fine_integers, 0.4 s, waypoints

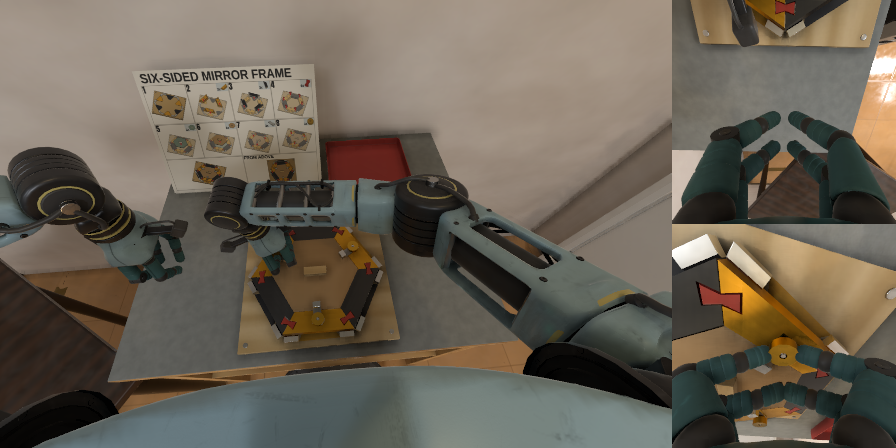R 400 89 33, 6 -25 -97, 97 24 0, 18, tips 18 -17 108, 19 17 108, -19 6 102, -19 -6 102. L 340 290 140, 0 0 -100, -100 -1 0, 7, tips 19 12 131, 19 -11 131, -19 -12 131, -19 11 131. Base. Head -5 58. Camera 121 -4 588, 53 -5 -85, -9 -100 0
40030,8919,3272,18069,23025,-2344,1753,1846,-1714,10781,1857,1658,10794,-1857,592,10213,-1857,-582,10225,34021,29018,14033,22353,-22066,54,697,1863,1194,13135,1857,-1123,13077,-1857,-1156,13082,-1857,1119,13095,0,0,0,-882,10118

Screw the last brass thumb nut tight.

39241,8910,3205,22035,19703,-2906,293,1844,-646,10167,1857,106,9770,-1857,256,10084,-1857,-301,10081,34049,29036,14018,22352,-22063,53,726,1862,1190,13138,1857,-1160,13090,-1857,-1192,13095,-1857,1156,13108,-2,9,-1,-880,10118
